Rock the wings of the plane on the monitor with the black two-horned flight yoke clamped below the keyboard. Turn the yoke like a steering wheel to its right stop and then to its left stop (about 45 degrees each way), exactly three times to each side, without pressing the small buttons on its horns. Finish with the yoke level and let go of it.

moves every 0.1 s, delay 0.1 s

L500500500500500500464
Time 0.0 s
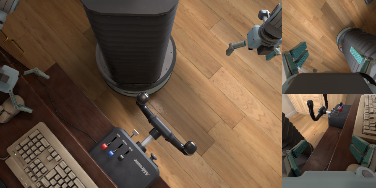C576 R410714304581550468460506408120e393667371 L590693335500600500400500503120e618616384

L498502496498501501500e500510505
L496506490494503503500e500519506
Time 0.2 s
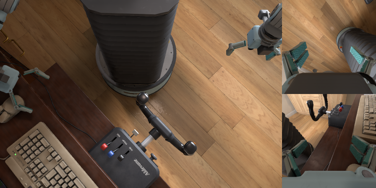C576 R410714304581550468460506408120e393667371 L590693334499600499400499504113e618617385

L492510482490505505500e499530510
L489513475487506507500
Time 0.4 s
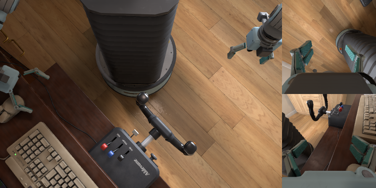C576 R410714304581550468460506408120e393667371 L589695331496600493400496507083e618623387

L486516470484507508500
L484517467483508508500
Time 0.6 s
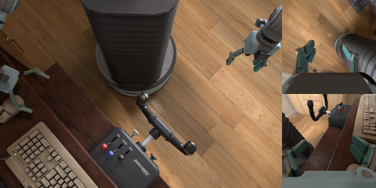C576 R410714304581550468460506408120e393667371 L586698325489598483401491513084e616633389

L482517465482508507500
L481517463482507506500
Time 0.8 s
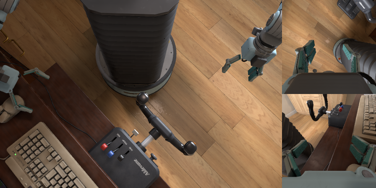C576 R410714304581550468460506408120e393667371 L582702318482594472403487520084e613644390

L480518462482507506500
L480518462482507505500
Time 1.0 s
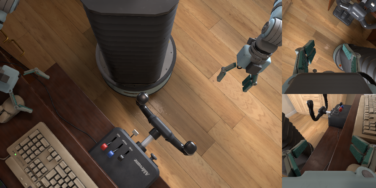C576 R410714304581550468460506408120e393667371 L578706310476589462405486528084e607656390

L479519461481507505500
L477520460480506504500
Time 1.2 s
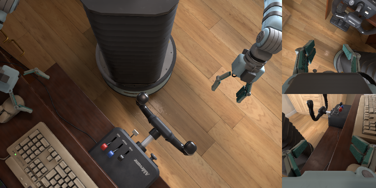C576 R410714304581550468460506408120e393667372 L574710301469583453407486535084e599665388

L476521459480505503500
L474521457480505502500
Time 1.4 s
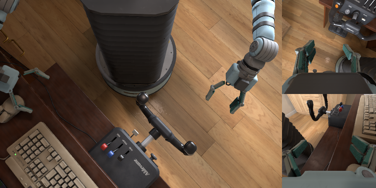C576 R410714304581550468460506408120e393667372 L569714293465575444410488541084e591673385

L473520457481504501500
L472520456481504501500
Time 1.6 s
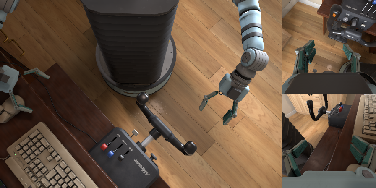C576 R410714304581550468460506408120e393667372 L563719283461566436412492546084e582678380

L475517461483502500500
L479514470486500499500
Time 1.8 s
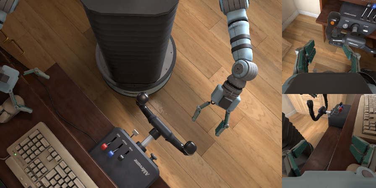C576 R410714304581550468460506408120e393667372 L557723274458557429413498549084e574681374

L487508483492499498500
L495504493
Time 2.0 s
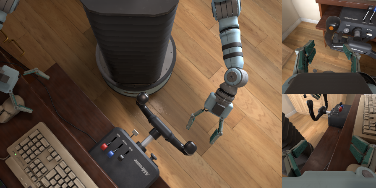C576 R410714304581550468460506408120e393667371 L554725270459553426413502550084e570681371

L500501499
hold
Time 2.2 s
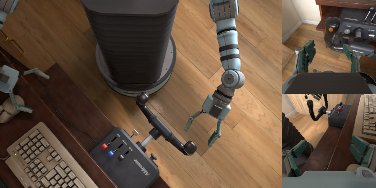C576 R410714304581550468460506408120e393667371 L554725270459553425413502549084e569681371

hold
hold
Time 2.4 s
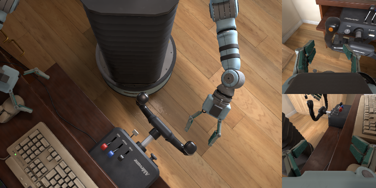C576 R410714304581550468460506408120e393667371 L554725270460553425413502549084e569681371

R500499500
Re498504503 Le501504501
L500499500
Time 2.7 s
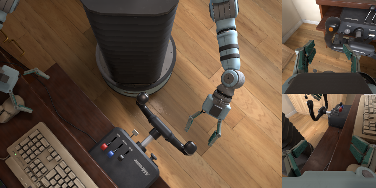C576 R410714304581550468460506408120e392667372 L554725270460553425413502549084e569682371

Re496508505 Le503509502
Re496509505 Le504510502
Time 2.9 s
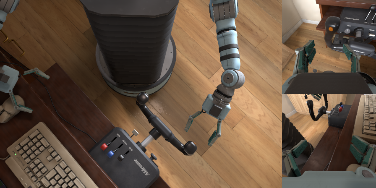C576 R410714304580550468460506408120e392669373 L554725270460553425413502549084e570683372

Re495511506 Le504512502
Re495510505 Le504511502
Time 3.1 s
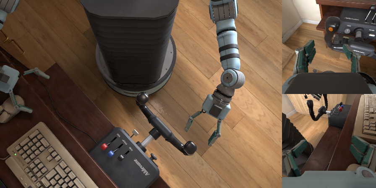C576 R410714304580550468460506408120e391671374 L554725270460553425413502549084e571686372

Re494511505 Le505513502
Re494512505 Le505515502
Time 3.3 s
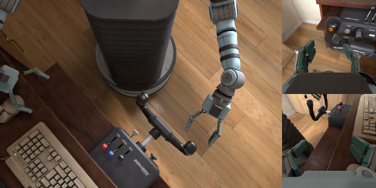C576 R410714304580550468460506408120e389674375 L554725270460553425413503548084e571689373

R500499500e493513505 Le506515501
Re493513505 Le506517501
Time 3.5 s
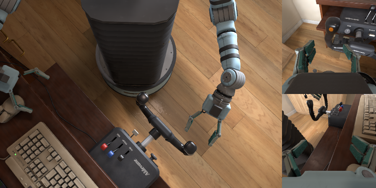C576 R410714304580551468460505408120e388676376 L554725270460553425413503549084e573692373

Re492514505 L500499500e507517501
Re492514504 Le507517500
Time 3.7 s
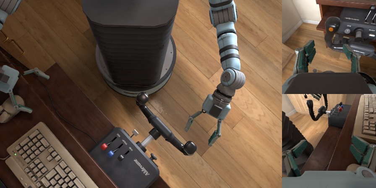C576 R410714304580551468460505408120e386679378 L554725270460553425413503548084e574696373

Re492514504 Le507517499
Re492513503 Le507517498
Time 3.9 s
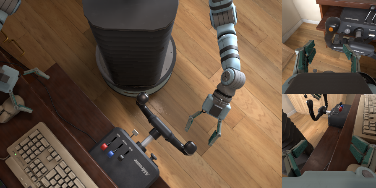C576 R410714304580551468460506408120e385682378 L554725270460553425413503548084e575699373

Re492513503 Le507517498
Re493513502 Le507517497
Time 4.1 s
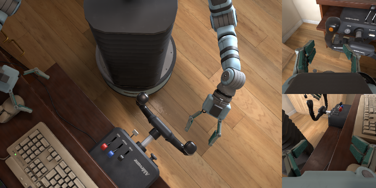C576 R410714304580551468460506408120e383685379 L554725270460553425413502548084e577703372

Re493512502 Le507516497
Re493512501 Le507516496
